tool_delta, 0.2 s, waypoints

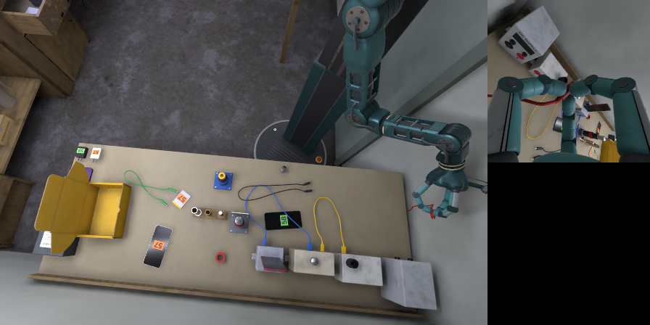R 589 746 67, -22 48 -85, -88 -47 -4, 8, tips 0 -12 136, 9 5 135, -12 7 136. Base. Camera 1072, 1 95 30, 100 -1 0

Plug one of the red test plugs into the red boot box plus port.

R553559505469505509492t500505496i500499501m507493493 B500500500
